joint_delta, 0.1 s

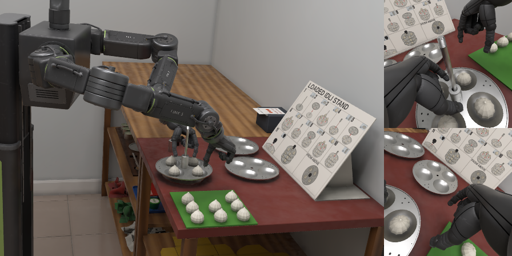R joints 100 53 -117 89 109 -34 2, 584 -223 89, -11 20 -97, 88 47 -1, 45, tips 12 0 104, 13 78 106, 5 37 63, -8 34 56, -18 33 50. L joints 92 6 -110 103 38 -64 135, 486 -142 73, 6 -47 -88, -99 -14 0, 31, tips 12 -10 105, 12 -70 106, 6 -37 58, -8 -34 51, -18 -34 46. Torso joints 717. Base. Camera 463 -1672 703, 2 94 -33, 100 1 9

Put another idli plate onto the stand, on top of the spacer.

R517432459498423543649500t501500500i500501499m500500500r500500499l500500500 L528544509541528499478514t500510500i500491500m500501504r500500502l500500501 T501 B500500500
